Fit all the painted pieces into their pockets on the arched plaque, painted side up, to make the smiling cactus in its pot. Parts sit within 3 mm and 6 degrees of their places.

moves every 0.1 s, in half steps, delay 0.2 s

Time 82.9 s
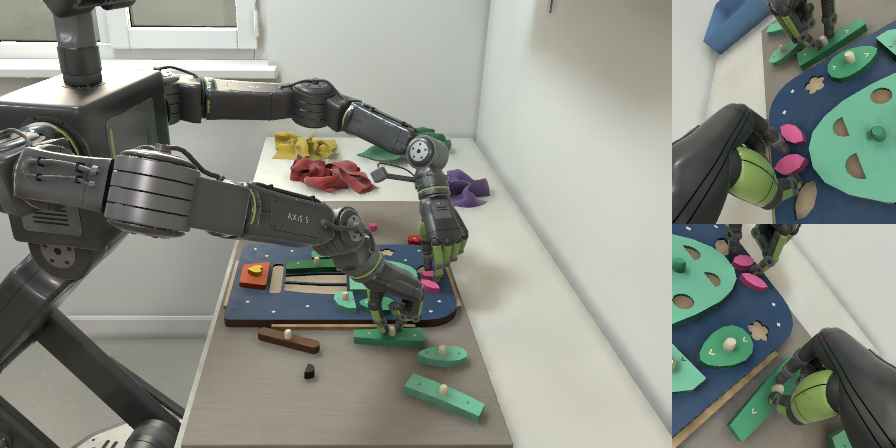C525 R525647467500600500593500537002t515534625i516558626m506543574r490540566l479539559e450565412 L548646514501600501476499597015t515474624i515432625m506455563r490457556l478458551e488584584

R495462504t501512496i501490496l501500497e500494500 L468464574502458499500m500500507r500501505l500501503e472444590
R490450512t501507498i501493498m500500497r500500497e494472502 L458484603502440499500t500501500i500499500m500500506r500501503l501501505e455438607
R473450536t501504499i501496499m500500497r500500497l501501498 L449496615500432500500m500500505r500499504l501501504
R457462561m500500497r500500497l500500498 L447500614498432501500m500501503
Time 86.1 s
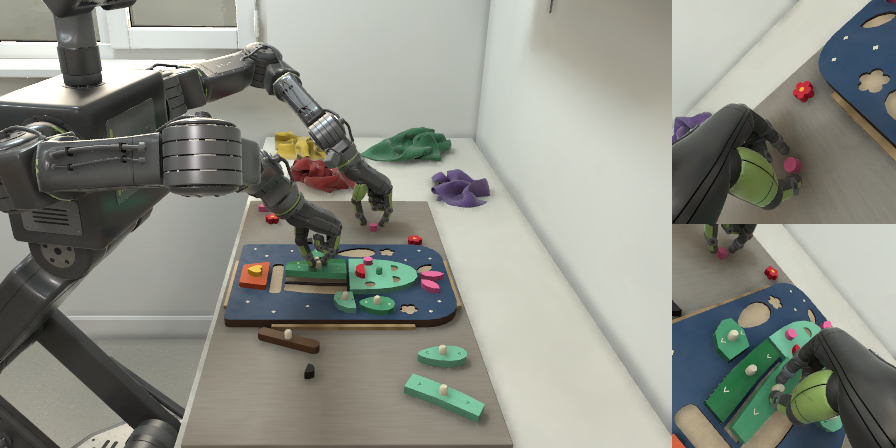C525 R494641511501600503594498535001t515535624i516558626m507544566r490542559l479540553e461562431 L522648572500600500400500509012t515472623i515434625m507457573r490460565l479461559e456574633

R497508499 Lt500498500i500502500m499500500r499500500
R497504499 Lt500503501i500498501m499500501r500500501l500500501
R499504498 Lt500500501
R499502498
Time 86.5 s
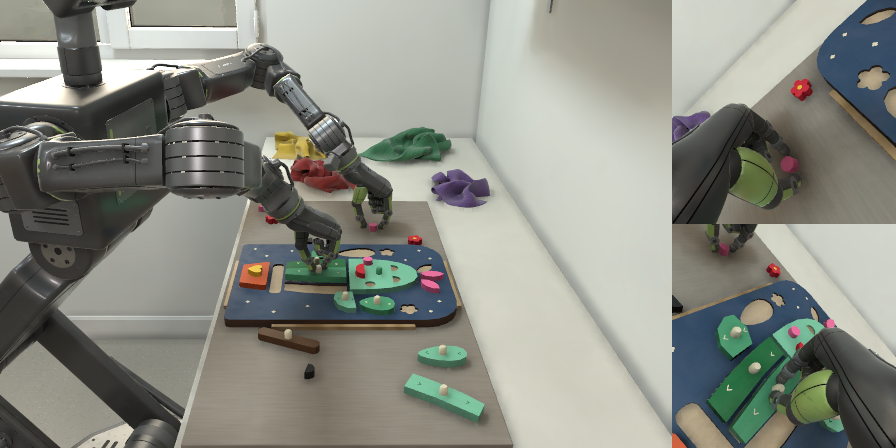C525 R494643512501600503593498535001t515535624i516558626m507544566r490542559l479540553e461563431 L522650572500600500400500509011t515472624i515435625m506457574r490460566l479461559e456575633

hold
hold
Rt500503499i500497499m500500501 L498496501t500494500i500506500
R497500499t500501500i500499500
Rt500499500i500501500m500500499 L500498500t500494500i500507500
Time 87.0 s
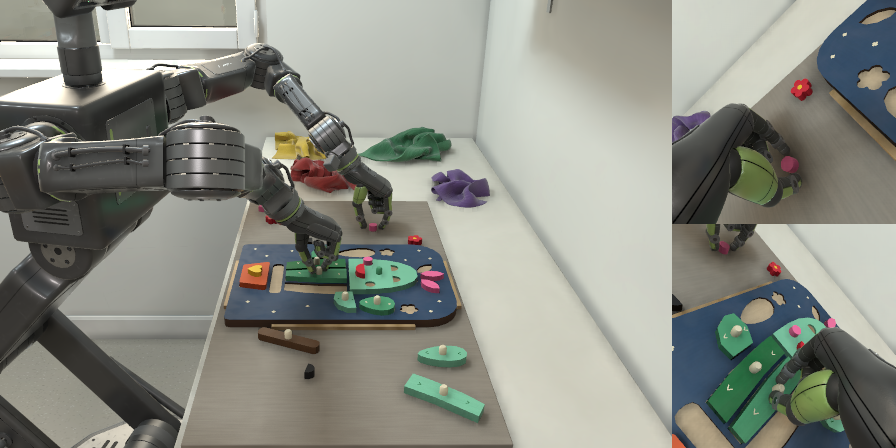C525 R494644512501600503593498535001t515535624i516558626m507544566r490542559l479540553e461563431 L522649573500600500400500509012t515472625i515433626m506457574r490460566l478461560e456575633

R497498499t500497500i499503500m500500499
R497490499t500495500i499505500 Lt500495498i501505498r500500499l500500499
R497482493500502500500t500493500i499506500m500499503r500499503l500499502 L497496499t501490497i502509497m500500497r500500497l501500497
R498474467500508500500t500496500i500504500m500498504r500499505l500499504 L497490499
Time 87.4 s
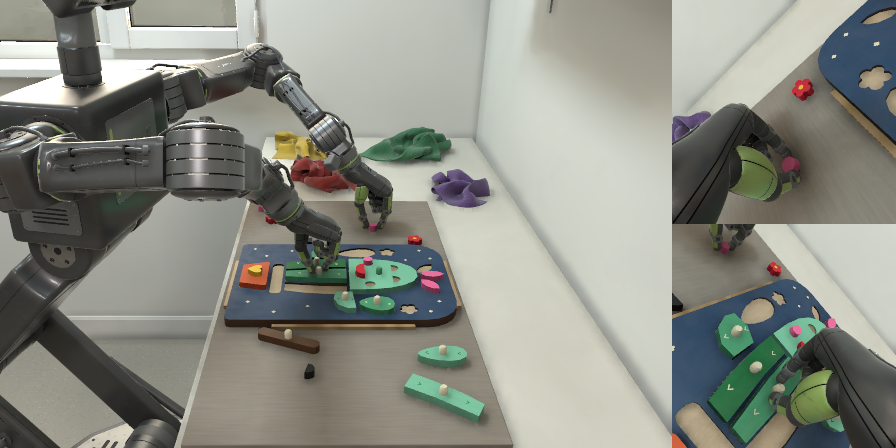C525 R494643512501600503593498535005t515532624i515561626m507544566r490542559l479540553e461563431 L522649573500600500400500509005t515468625i515439626m506457574r490460566l478461560e456575633

R498474437500516500500m499500506 L497478497t501490497i501509497m501500497r500500497l501499497
R495482406500522500500m499501505r500500504l501500504e463484435 L495462493m501500497r500500497l501500497e494484500
R495492384498528501500r500500502l500500502e452488424 L496450484m500500497r500500497l500500498
R496496375498530501500r500500502l500500502e443492423 L496452455502502499500m500500497r500500497l500500498
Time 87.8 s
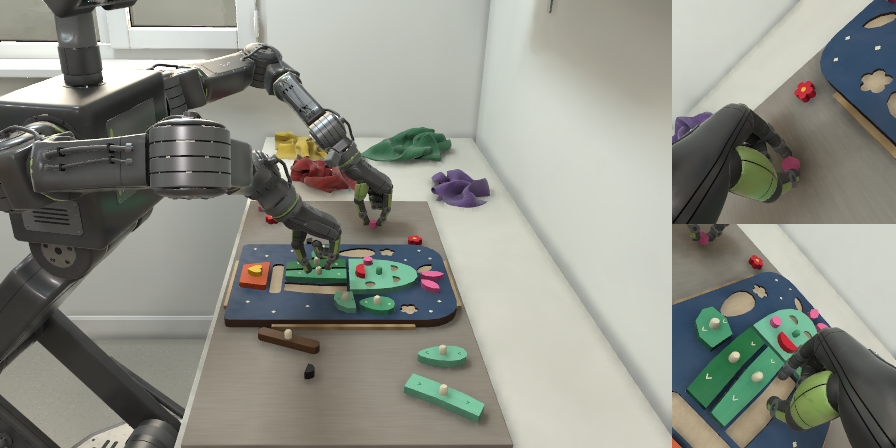C525 R494639502501600503596498527010t515528624i515566626m506542571r490541563l478539557e458561425 L522647573500600500400500508004t515467624i516439626m506456571r490460563l479460556e455574634

R494500376499530503500m500500502e438496425 L493464424502504499500
R497500377499532503500e435500430 L493478400500504500500m500500497r500499497l500499498
R497500377498532501500e434506437 L493492390500504500500
R495502378496530501500e431508441 L491500386500506500500m500500497l500499498
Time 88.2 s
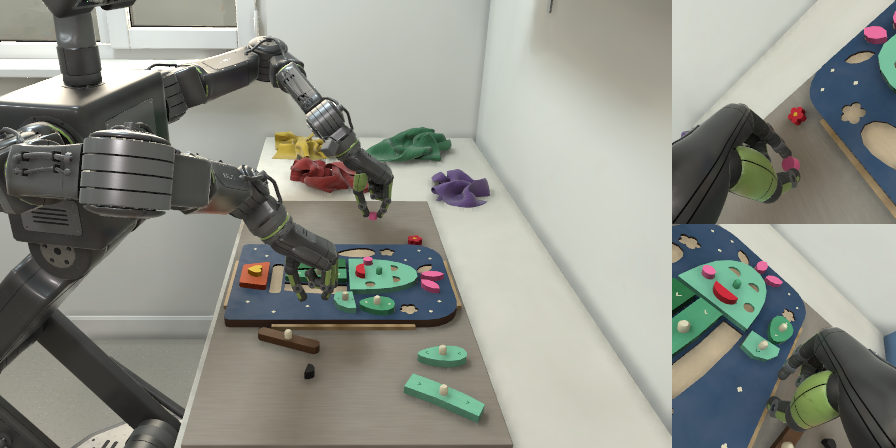C525 R493639475501600502600499505011t515528624i515566626m506543574r490541566l478539559e445559408 L521638561501600500401501510004t515467624i516439626m507456568r491460559l479460554e460570630

R495506384496528501500e430520443 L491498384m500500497r499499498
R497516412498522501500e449536460 L491498384499504498500
R497526441498516501500e469534473 L491498386499506498500m500499499r499499499l500499499
R500522470e490520491 L492498388500506500500
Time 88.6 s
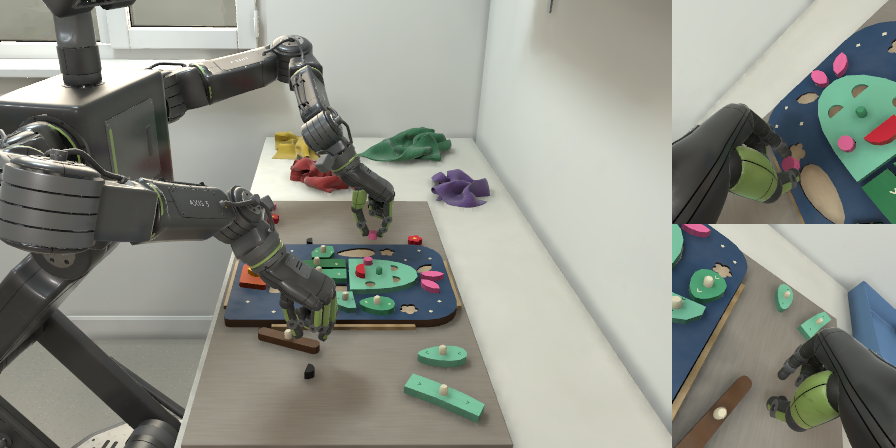C525 R492641447500600500598500481011t515528624i515566626m506543574r490541566l478539560e427564393 L520638532501600501401501514004t515467624i516439626m507456563r490458556l478459552e479566607

R499516492 L492500392500504500500
L492498405497504499500
L491502424498504501500
L494504455e508500454
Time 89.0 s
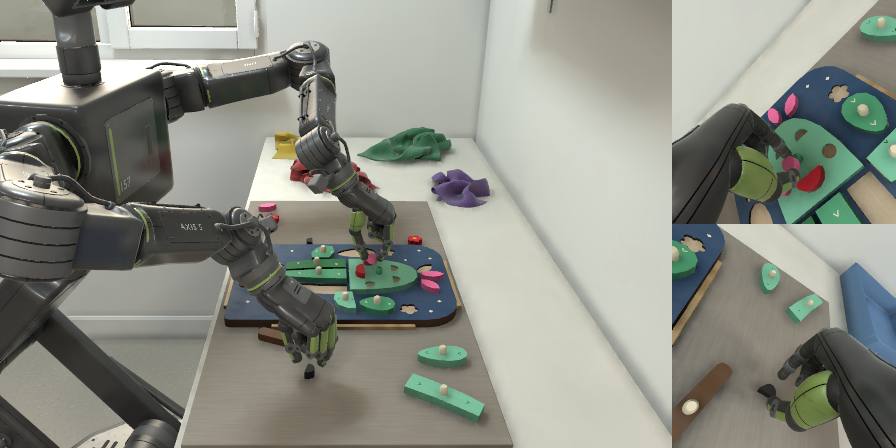C525 R492645443500600500598500478011t515528624i515566626m506543574r490541566l478539560e426567391 L519638509501600501402501518005t515467624i516439626m507455563r490458556l478458551e487567586

L498508484e504504482
R499498503500502500500 L500504500e501506497
Le500502500
R499498503500500500500 L499500503
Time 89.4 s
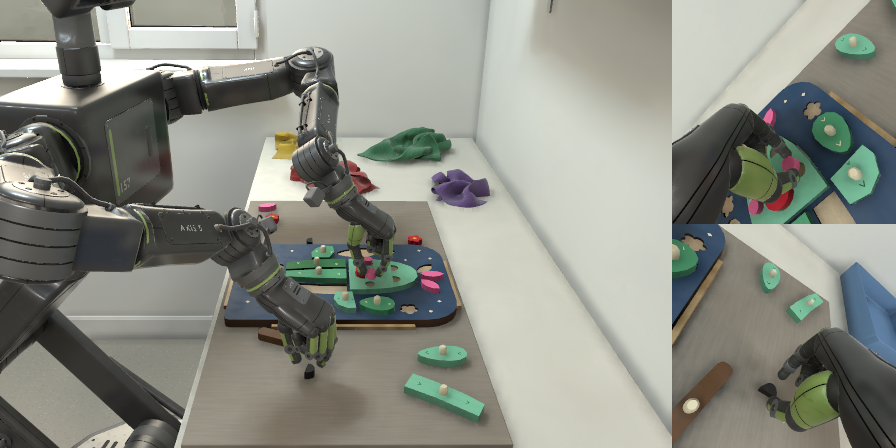C525 R492645443500600500598500478011t515528624i515566626m506543574r490541566l478539560e426567391 L518639502500600500402500519005t515467624i516439626m507455563r490458556l478458551e488567580

hold
hold
hold
R499498503 L500498504
R500498504 L498498507
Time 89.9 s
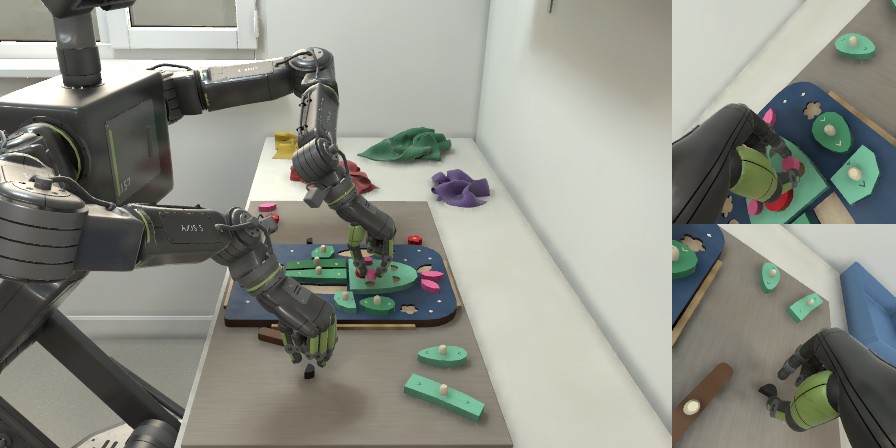C525 R492645443500600500597500477011t515528624i515566626m506543574r490541566l478539560e426567391 L518640502501600500402501519005t515467624i516439626m507455563r490458556l478458551e488568580

hold
L499498503
hold
hold
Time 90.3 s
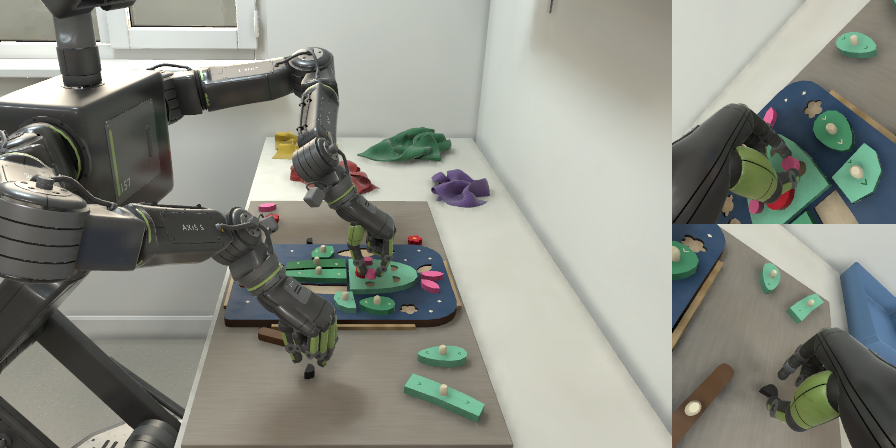C525 R492645444500600500597500477011t515528624i515566626m506543574r490541566l478539560e426567391 L519640503501600500402501519005t515467624i516439626m507455563r490458556l478458551e488568580

R499502503 L496502501
R499508503500502500500 L496508501500498500500
R499514503 L496512501
R499516503 L498510501
R497512503 L498508501
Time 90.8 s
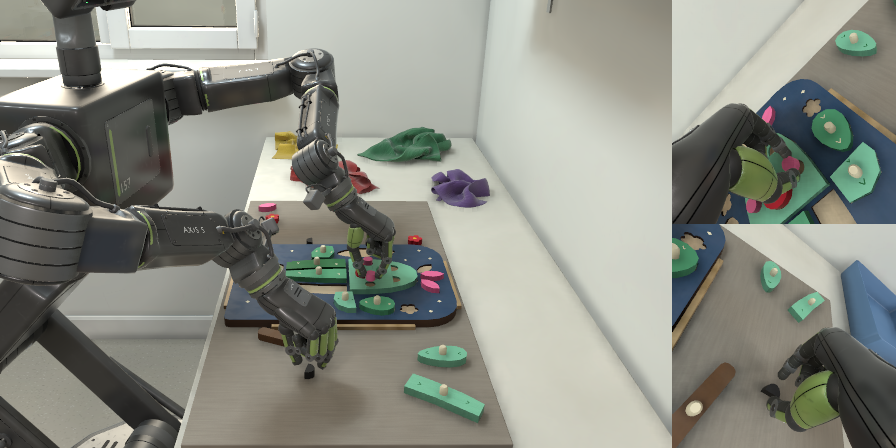C525 R492647444500600500597500477011t515528624i515566626m506543574r490541566l478539560e427568392 L518641503501600500402501518005t515467624i516439626m507455563r490458556l478458551e488568580

R497508503 L499506503
R499504503 L499506503
L499504503
hold
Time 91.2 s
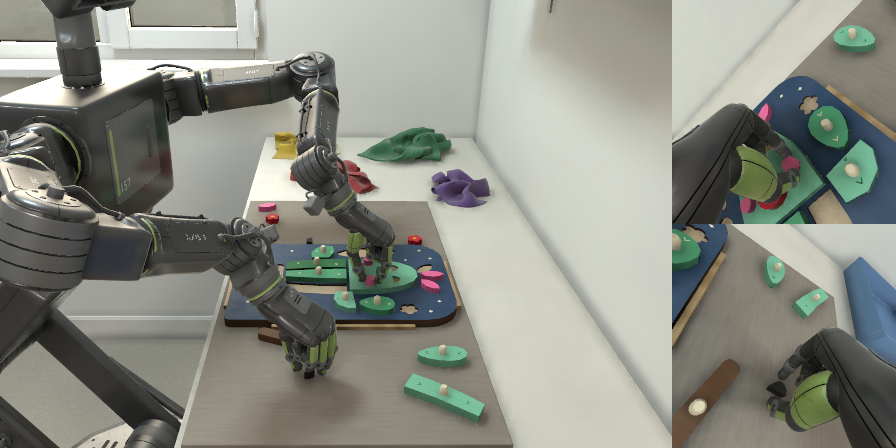C525 R492650444500600500597500477011t515528624i515566626m506543574r490541566l478539560e428570392 L518643503501600500402501518005t515467624i516439626m507455563r490458556l478458551e489570579

hold
Rt500505500i500494500 L499500503t500495499i500505499
R496498501 L499502503t500501500i500501500
Ri500493500 Lt500502500i500498500
Rt500504500i501493500 L499500503t500504500i500495500
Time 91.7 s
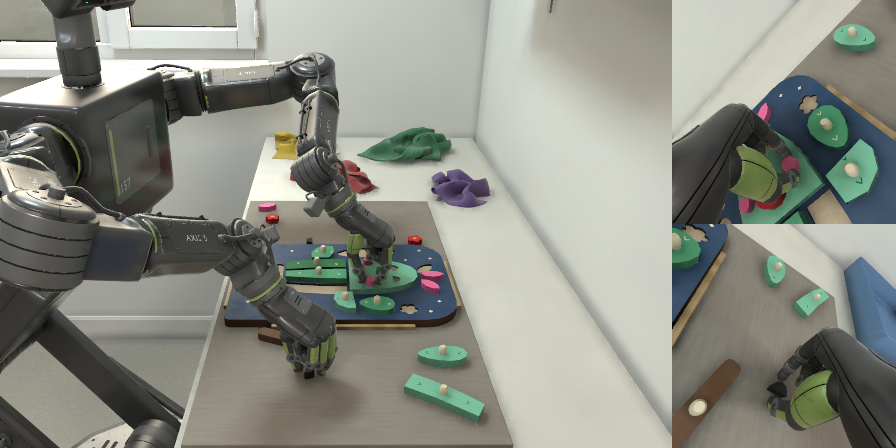C525 R492650444500600500597500477007t515531624i515563626m506543574r490541566l478539560e428570392 L518644503501600500402501518005t515468625i515439626m507455563r490458556l478458551e489570579

Rt500504500i501493500 L499494503t500506500i500492500m500500502r500501502l500501501
Rt500501500i500496499 L498484505t500507500i499492500m500501505r501503503l501503503
Rt501506498i501493497m500500498r500500498l501500499 L492472524498504501500t500504500i499496500m500501504r500501506l500501504
R498496501t501509497i501491496m500500497r500500497l501500497 L487468550498512501500t500501500m500501507r500500504l500501503e485476561
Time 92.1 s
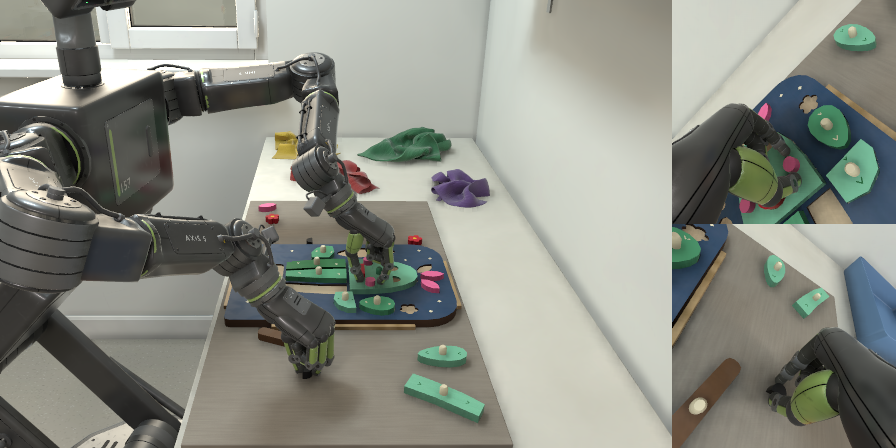C525 R492650444500600500597500477002t515533625i516557627m506543574r490541566l478539560e428570392 L518643503500600500402500518014t515473625i516433625m507455564r490459557l478459552e489570579

R497488503i501492497m500500497r500500497 L480478582500520500500i500501500m500500506r500500503l500500502e472478592
R498478505t501511497i501491497m500500497r500500497l501500497 L471492605500524500500r500500502l500500503e458494616
R501462508t501510497m500500497r500500497 L464500614500526500500r500500502e443500626
R507448514500498500500m500500497r500500497l500500498 L459500612500528500500m499500502r500500502l501500502
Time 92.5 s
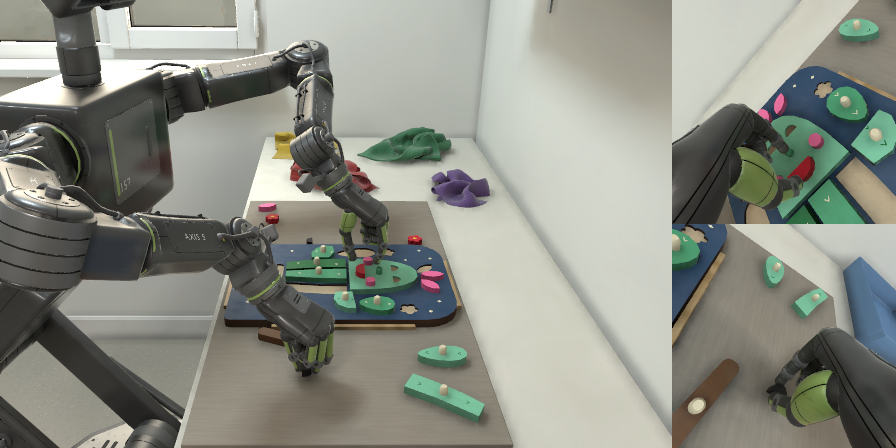C525 R492648444500600500597500477001t515533624i516556626m506543571r490541562l479539556e427569392 L514638519500600500405500531016t515475625i515431625m507457573r490460563l478460556e483566599

R524452540500496500500e533468526 L453500607500528500500r500500502
R544466571500492500500i502490497m500500497r500501497l500500498e568472551 L450498606500526500500r500500502l501500501
R556482592498490501500e585480566 L446500606501524502500l500500501
R559494600498488501500m500500497r500501497l500501498e586492577 L441500605501524502500
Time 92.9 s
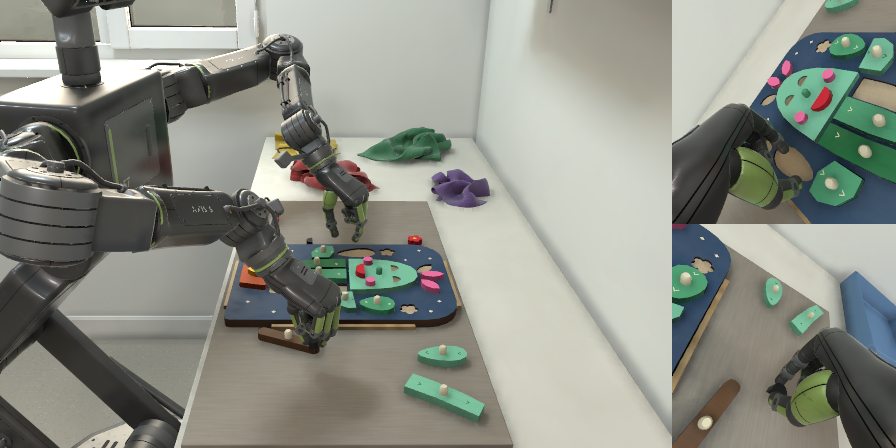C525 R496639450500600500598500479001t515534624i516557626m506543568r490540560l479539554e430564394 L505638539501600499412501548016t515475625i515431625m506457574r490460565l479460558e470567620

R561496601499488498500e580498581 L437500599500524500500
R561496601501488497500m500500497r499501498l500501499e573506586 L433498595500524500500
R559498602502488499500e565510589 L428498593503524501500
R559498602502488499500e557510590 L426498592503524501500e339556522
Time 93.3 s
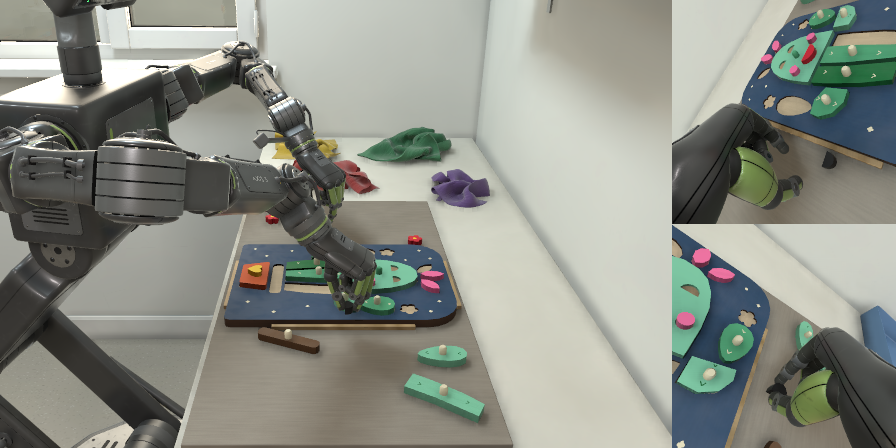C525 R511638475499600499599500489001t515534624i517557626m506544565r490542557l478540552e452562415 L490639564501600499423502564016t515475625i515431625m506457574r490460566l478460559e432578644

R561498599501488497500m500501499r500501499l500501499e550514592 L425498590501524502500e345542503
R559498595501488497500e541518592 L422500589501524502500e353536485
R549504580500490500500e532520580 L421502585500524500500e365532471
R538510561499494498500e522520564 L423508580500522500500e384524464
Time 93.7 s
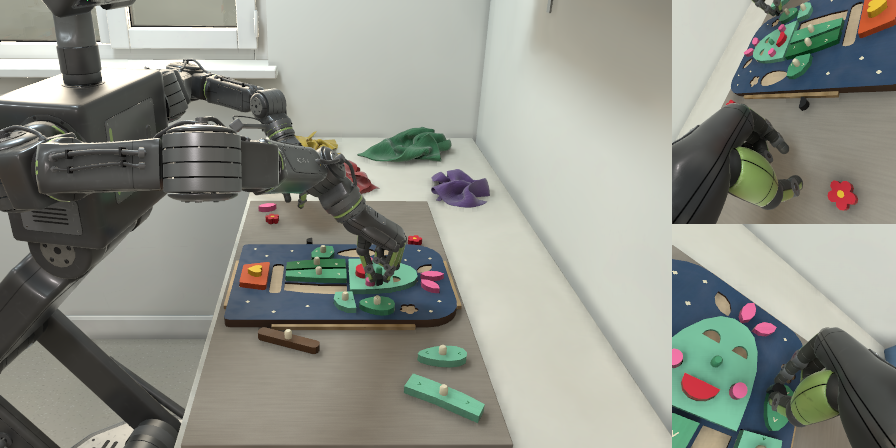C525 R523638495500600500600500497001t515534624i517557626m506544563r490543556l478541551e461564430 L476639582501600499433502575016t515475625i515431625m506457574r490460566l478460559e406587647

R523514532501496497500 L440518561503516501500e422512469
R507512508 L460524541503510501500e456508478
R501506497 L478522521501506502500
Rt503509498 L490516508
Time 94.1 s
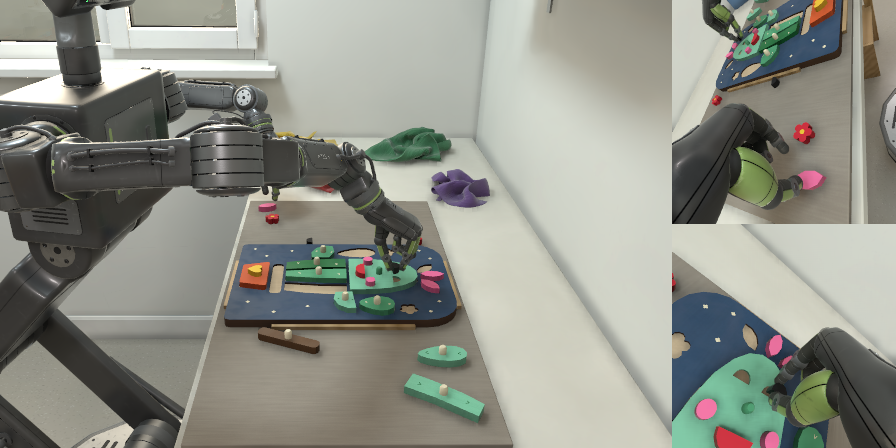C525 R530640507500600500600500501002t515534624i517557626m506545563r490543555l478542551e466568444 L462642597502600499444502583016t515475625i515431625m506457574r490460566l478460559e380593640

hold
L501502502
hold
hold
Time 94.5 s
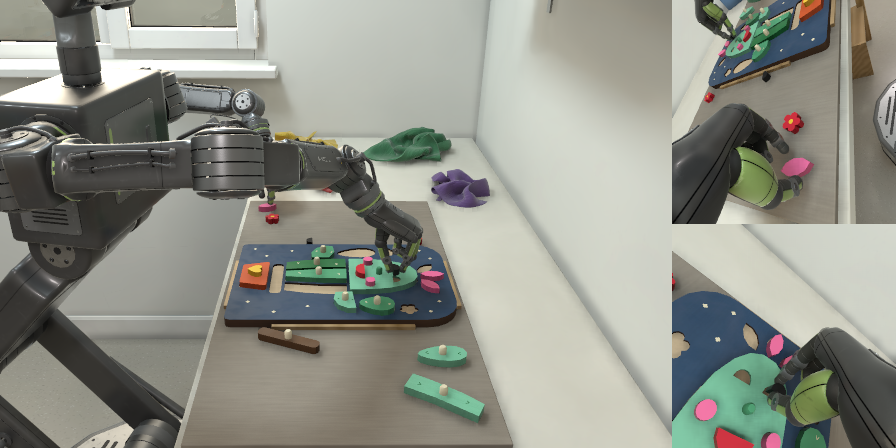C525 R530641507500600500600500501002t516533625i517556626m506545563r490543555l478542551e466569444 L460645599502600499446502584016t515475625i515431625m506457574r490460566l478460559e377594638

hold
hold
R500498496 L499496496
R500498494 L498496494
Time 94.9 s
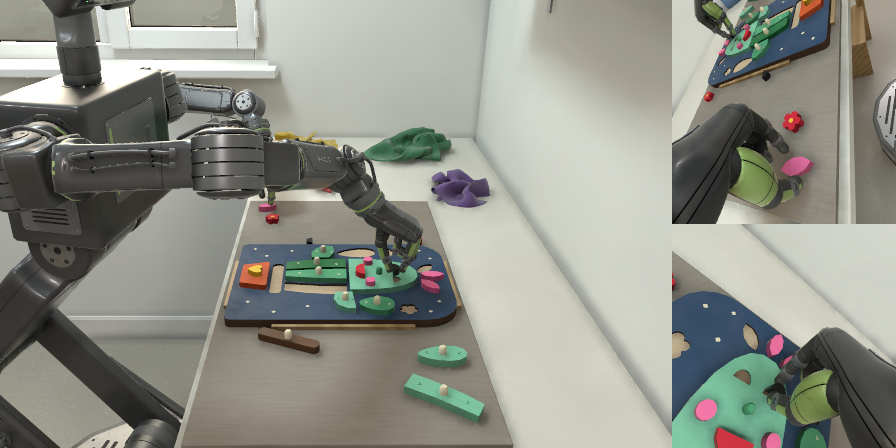C525 R530641507500600500600500501002t516533625i517556626m506545563r490543555l478542551e466569444 L460645599501600499446502584016t515475625i515431625m506457574r490460566l478460559e377594639

hold
Rt500510497i501491497
hold
hold
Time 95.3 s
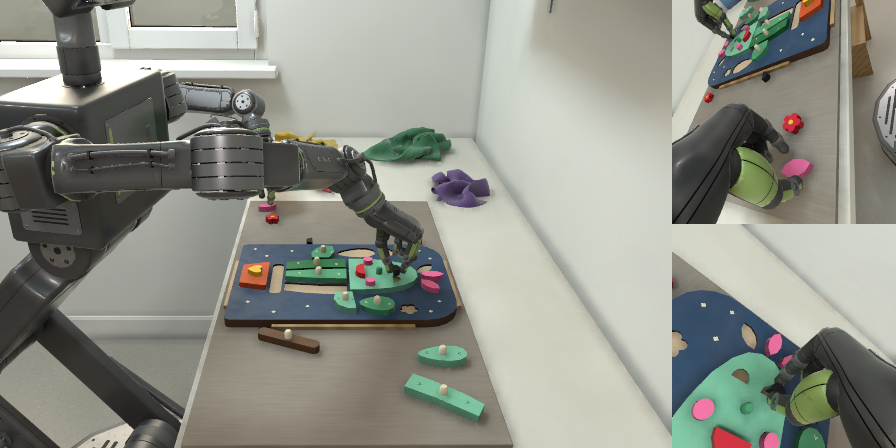C525 R531641506500600500600500501002t516533625i517556626m506545563r490543555l478542551e466569443 L460645598501600499446502584016t515475625i515431625m506457574r490460566l478460559e377594639

R499502498499494498500 L500504500503500501500
R499506498501488497500 L502510499
R499506498 L502514499502500499500
R500506500500496500500 L499514498
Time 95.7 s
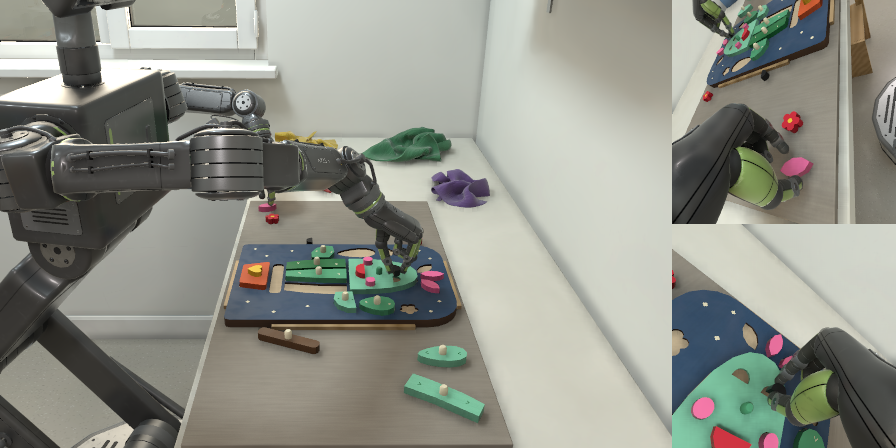C525 R531642506501600500600499506002t516534625i516556626m506545563r490543555l478542551e466569442 L460646599501600500446500584016t515475625i515431625m506457574r490460566l478460559e378593639

R498506501 L497512499
R497506499 L499510498
R499506498 L499504498
R499504498
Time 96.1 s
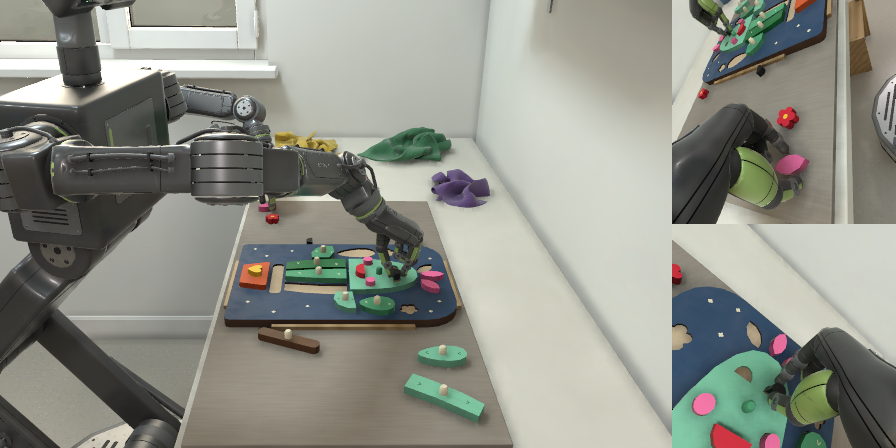C525 R531643506501600500600499507002t516534625i516556626m506545563r490543555l478542551e466570442 L460649599501600501446500584016t515475625i515431625m506457574r490460566l478460559e378593639

hold
R499502498
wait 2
R499500498t501508498i501493498 L501498497t500494500i500505500
Rt500503499i500498499
Rt500499500i500501500 Lt500495500i500506500
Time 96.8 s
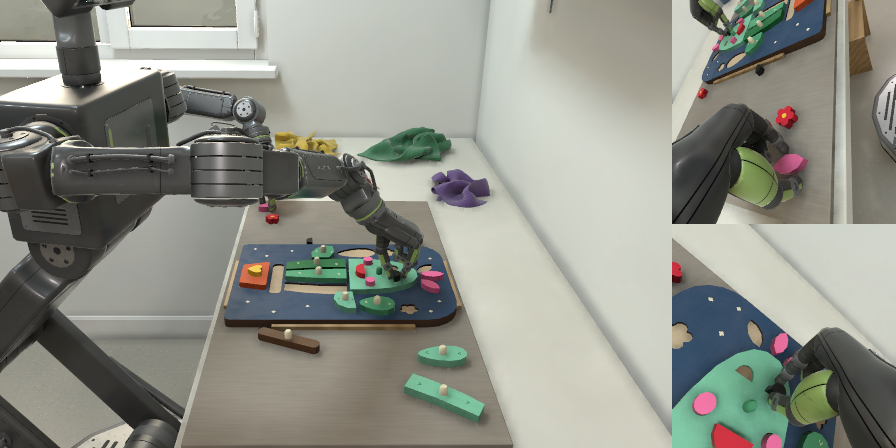C525 R531644506501600500600499507002t516534625i516556626m506545563r490543555l478542551e466571442 L460650599501600501446500584016t515475625i515431625m506457574r490460566l478460559e378593639

R499498498t500497500i500503500 Lt500495500i500506500
R499490498t500495500i499505500 Lt500499499i500502499
R500482494500502500500t500492500i499510500m500499505r500498504l501498504 Lt500494498i501506498m500500499r500500499
R503474473500514500500t500497500i499507500m500499504r500499503l500499503 Lt501491497i502509497m500500497r500500497l501500497
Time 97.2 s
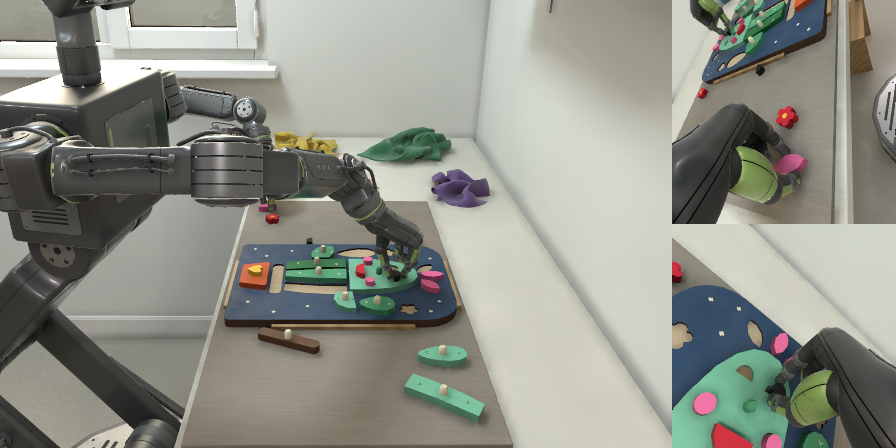C525 R531644506501600500600499507004t515532625i516558626m506545563r490543555l478542551e466571442 L460650599501600500446500584008t515470625i515436626m506457574r490460566l478460559e378593639

R506474447500530500500m500499508r500498506l501498506e491476482 Li501508498
R510482417502546499500t500502500m500500505r500499504l500500503 L499490496m500500497r500500497
R512492395502558499500i500499500m500501504l500500503 L499478496m500500497r500500497l501500498
R513498386500562500500m500500502r500500502l500500502 L502460495500498500500m500500497l500500498e502500499
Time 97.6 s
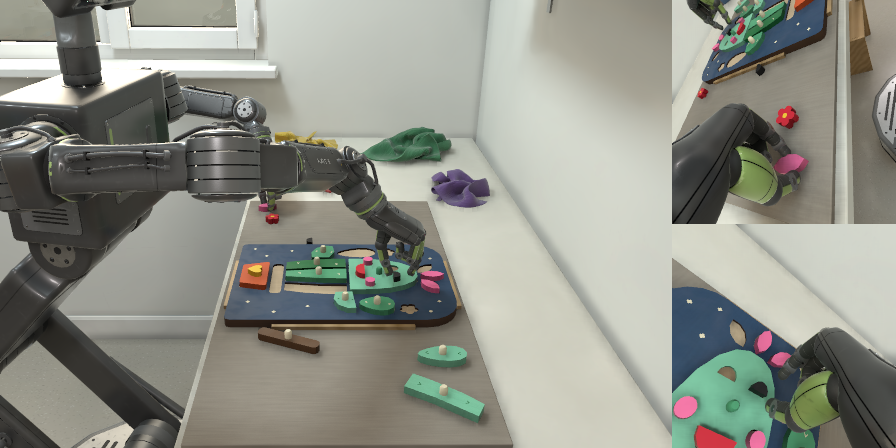C525 R532639498501600500600499492013t515527625i515567626m506543570r490541561l478539556e464567438 L460649599501600500446500584007t515469624i516437625m506456572r490460563l479460556e378593639

R514500388500564500500m500500502r500500502 L512450487m500500497r500500497l500500498e513500506
R514498390500564500500m500500502r500500502 L538454464502494499500e549494522
R514500390499562503500m500500502r500500502l501500501 L564466442503488501500m500500497r500499497l500499498e591484537
R516500389499562503500r500500502 L581482427500486500500e623472537
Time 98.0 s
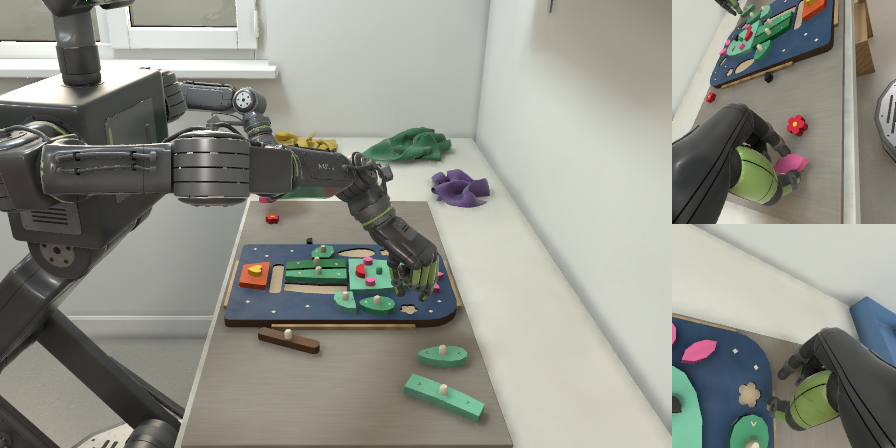C525 R535639477501600500588499452012t515528625i515566626m506543572r490540564l478539558e463567433 L462642597501600500445500583007t515469624i515437625m506456569r490460560l479460554e380593640

R515500387500562500500 L589494419500484500500m500500497l500499498e643466528
R514500388500562500500 L591498417500484500500m500500497r500499499
R513498393501562502500 L591498417499484498500
R511504408501552502500 L588500416499484498500m500499498r500499499l500499499
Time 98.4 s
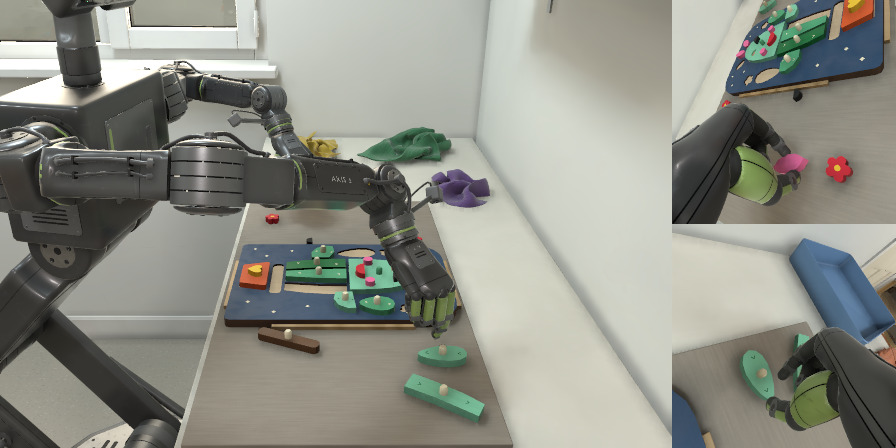C525 R538639453500600500556500417011t515528625i515566626m506543574r490540566l479539559e462569431 L478638583500600501437500578007t515469624i515437625m506456565r490459558l478459552e405588647

R507508429498540501500 L588498416499482498500
R504510458498524501500 L589498418501482497500
R500510483 L591498417501484497500r499498499e625460436
R499506496499502498500 L591498417499484498500e616466422
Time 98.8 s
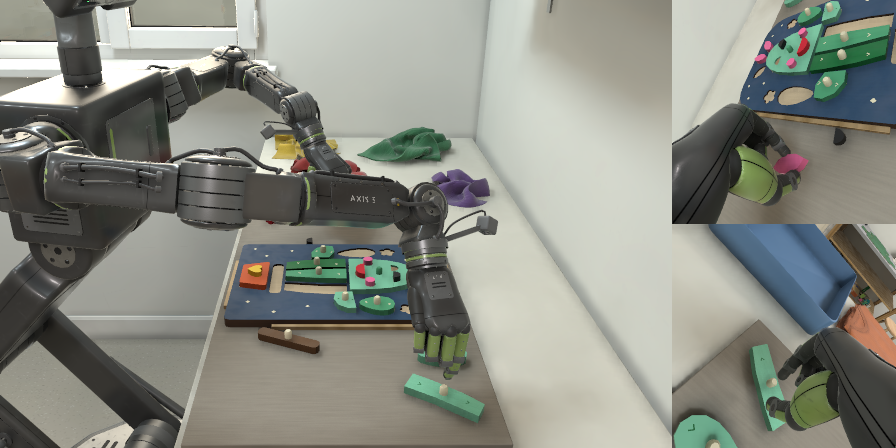C525 R541641431499600500517501401011t515528625i515566626m506543574r490540566l479539559e464576435 L501638562500600501427500569008t515469624i515437625m506455562r490458556l478458551e446574639

L591496417499484498500e604476414
L589498418499484498500e593486407
L589498418499482498500e582494405
L589498418499482498500e570496403
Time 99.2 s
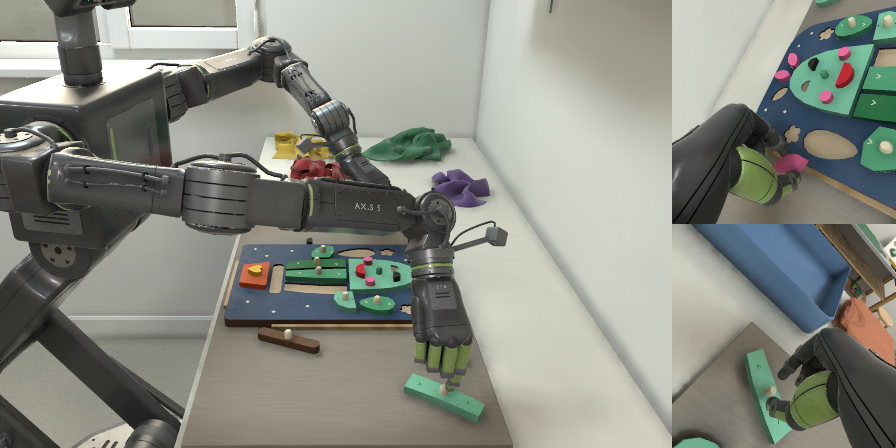C525 R541642430499600500514500401011t515528625i515566626m506543574r490540566l479539559e464576435 L521638544500600501420500560008t515469624i515437625m506455562r490457556l478458551e469568620

L586500421499484498500
L570508435499488498500
L552516455499490498500
L528518479
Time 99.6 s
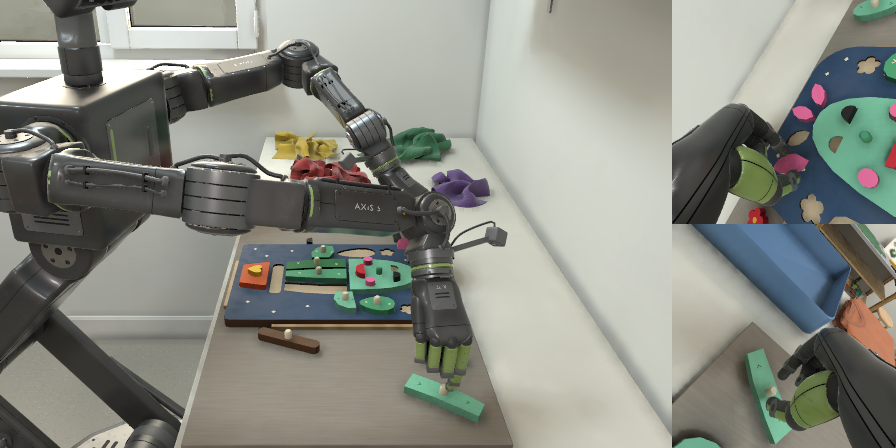C525 R541642430499600500515500401011t515528625i515566626m506543574r490540566l479539559e464576435 L540638527500600501414500551008t515469624i515437625m506455562r490457556l478458551e483569600

L509514495
L501506502
hold
hold
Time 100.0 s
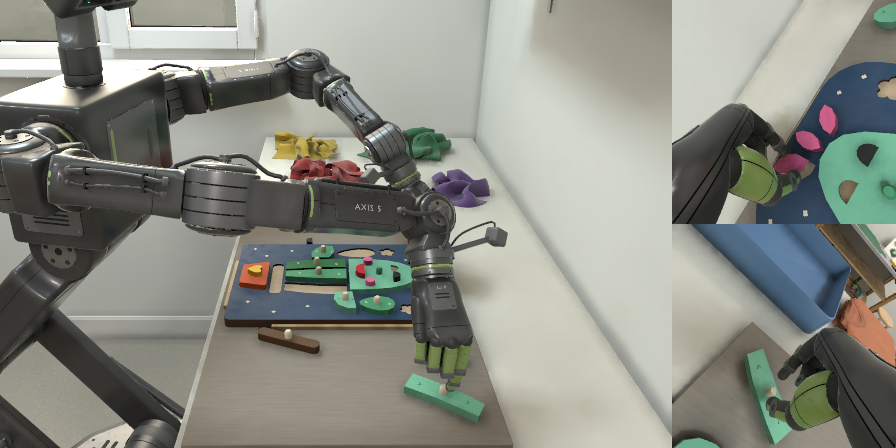C525 R541642430499600500515500401011t515528625i515566626m506543574r490540566l479539559e464576435 L546642522501600501412500548008t515469624i515437625m506455562r490457556l478458551e485571595

hold
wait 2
R494498502 L497498503
hold
hold
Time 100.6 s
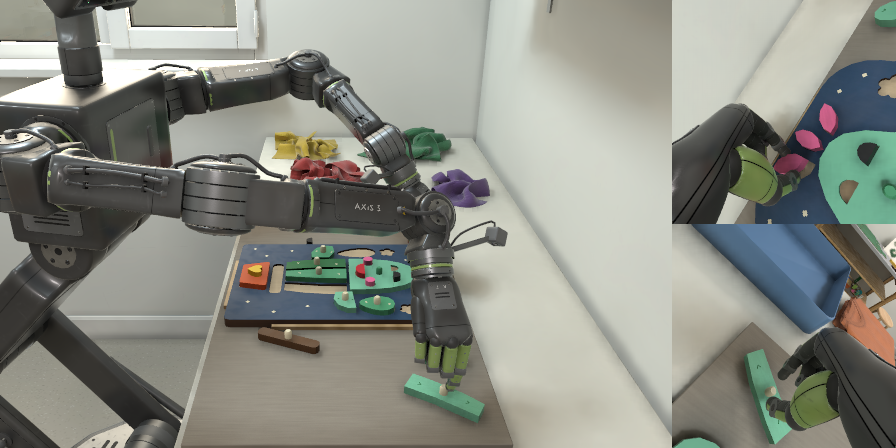C525 R541642430499600500515500401011t515528625i515566626m506543574r490540566l479539559e464576435 L546642523501600501412500548008t515469624i515437625m506455562r490457556l478458551e485571596

hold
R497504499499500503500t500502500i500498500 L496504500
R497510499e506508517 L496508500499502498500
R497516499e507510514 L496510500
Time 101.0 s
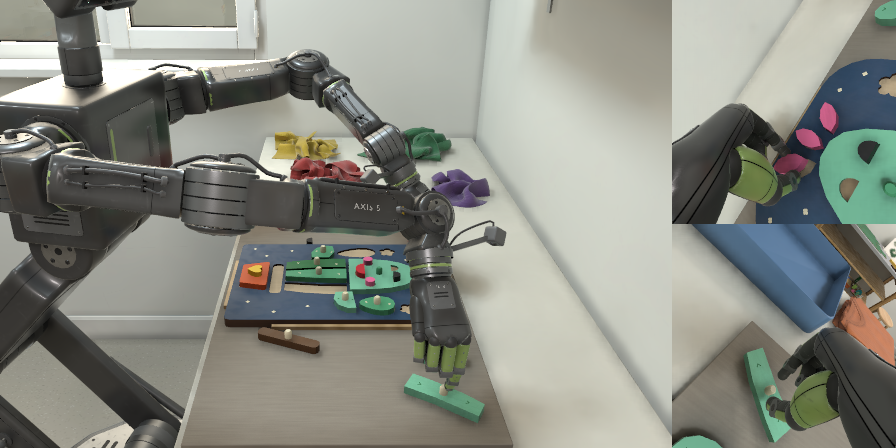C525 R541642430499600500515500401011t515528625i515565626m506543574r490540566l479539559e464576435 L546642523501600501412501548008t515469624i515437625m506455562r490457556l478458551e485571596

R499516498e505512513 L496510500
R497516499 L497510499
R496512500 L497506499
L498504501
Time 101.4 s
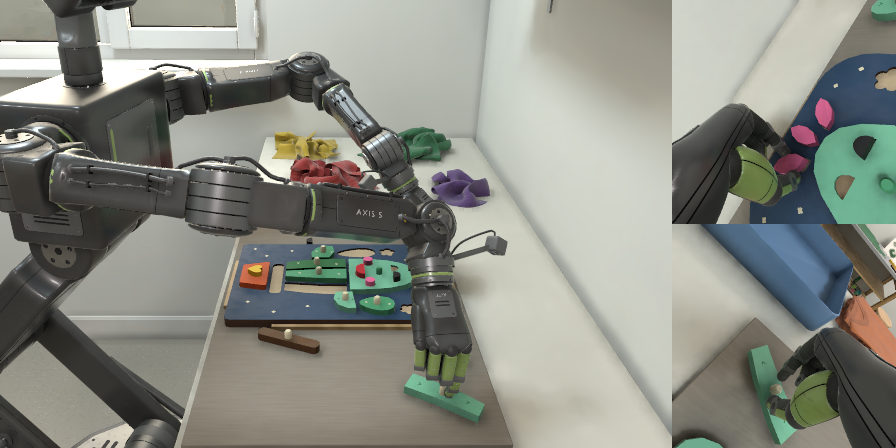C525 R541646430498600499515500401009t516530625i515564626m506543574r490540566l479539559e465578437 L545645523502600500413501549008t515469624i515437625m506455562r490457556l478458551e485573596

L498504501
hold
Ri499501500 L497500499
Ri499501499
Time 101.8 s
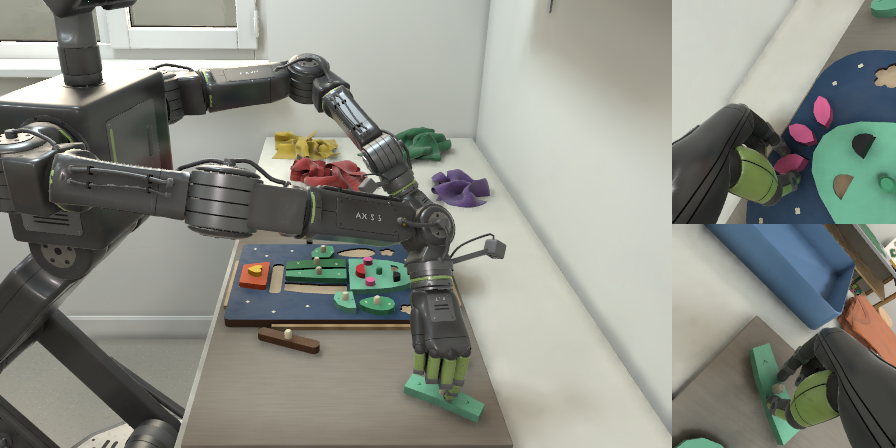C525 R541647430498600499515500401008t516530625i516563626m506543574r490540566l479539559e465578437 L545646523502600500413501549008t515469624i515437625m506455562r490457556l478458551e485574596

hold
R497500499t499506500i500495500 Lt500494499i501506498
Ri500497501 Lt500498500i500502500
R497500497t500507499i501496500 L497502499t500501500i500499500
R497500497t500507499i501493499 Lt500503500i500497500
Rt500504500i501493500 Lt500505500i500495500
